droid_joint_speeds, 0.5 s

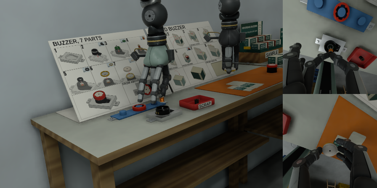R joints 84 70 -123 119 -56 -22 -151, 351 -364 97, 2 -3 -100, 26 -96 3, 39, tips 0 -29 145, 23 25 147, 0 28 147, -23 25 146. L joints 77 7 -110 88 -67 -12 -100, 441 -7 84, -1 0 -100, 0 -100 0, 0, tips 0 9 145, 23 -82 144, 0 -6 147, -23 -78 145. Torso joints 881. Base. Camera -58 764 318, 58 -78 -25, -81 -58 -9

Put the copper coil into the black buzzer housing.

[0.00, 0.00, 0.00, 0.00, 0.00, 0.00, 0.00, 0.81, 0.000, 0.000, 0.000, 0.000, 0.000, 0.000, 0.000, 0.000, 0.000, 0.000, 0.000, 0.000, -0.03, -0.01, -0.02, -0.04, 0.04, -0.02, -0.03, 1.00, 0.000, 0.000, 0.000, 0.000, 0.000, 0.000, 0.000, 0.000, 0.000, 0.000, 0.000, 0.000, 0.000, 0.000, 0.000, 0.000]
